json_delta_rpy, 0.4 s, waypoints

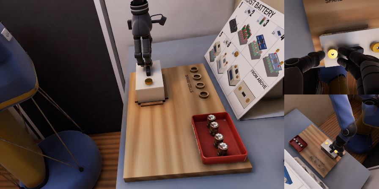R 595 -432 129, 0 -1 -100, -66 -75 1, 30, tips 0 -28 176, 15 25 178, -15 26 178. Base. Camera 286 -1038 515, 30 71 -64, 86 -50 -15

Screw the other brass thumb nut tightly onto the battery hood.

{"arm": {"position": {"x": -1.5, "y": 0.3, "z": -2.2}, "rotation": {"roll": 0.3, "pitch": 0.0, "yaw": 45.6}, "grip": 0.18, "thumb": {"thumb_x": 0.0, "thumb_y": 3.0, "thumb_z": 0.0}, "index": {"index_x": 0.0, "index_y": -2.4, "index_z": 0.2}, "middle": {"middle_x": 0.0, "middle_y": -2.8, "middle_z": 0.2}}}
